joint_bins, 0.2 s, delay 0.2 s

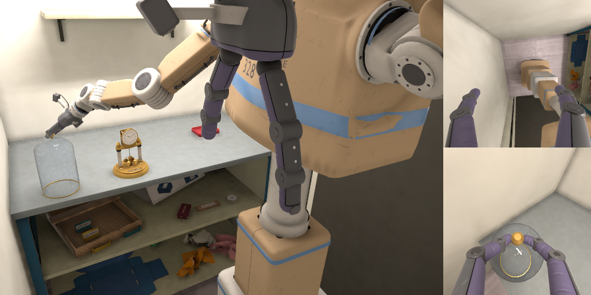R joints 46 8 73 55 10 -35 36, 516 -680 1031, 60 -47 -64, -62 -78 0, 16, tips 0 -16 146, 0 16 146. L joints 150 37 -123 109 -84 45 -120, 332 308 1368, 0 0 -100, 0 -100 0, 126, tips 0 75 146, 0 -74 147. Torso joints 731. Base. Camera 478 546 1507, -42 -80 -43, -89 45 4

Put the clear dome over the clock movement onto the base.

131 123 121 146 138 114 124 1 128 128 128 128 128 128 128 128 128 128 128 128 128 255 128 128 128 128 128 128 128 128 128 128
